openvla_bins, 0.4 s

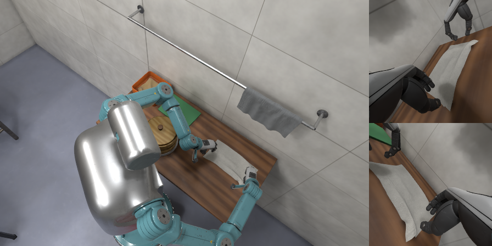R 333 292 1371, 0 38 92, 38 -85 36, 30, tips 15 25 124, 21 69 126, 4 69 125. L 135 159 1433, 7 45 89, -92 36 -11, 30, tips 15 -24 124, 21 -69 125, 4 -69 125. Base. Camera 1372, 6 -50 -87

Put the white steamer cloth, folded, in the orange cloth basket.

122 123 127 125 134 139 82 128 128 128 128 129 128 128 129 128 131 122 128 127 130 143 82 128 128 128 128 127 128 128 127 128 128 128 128
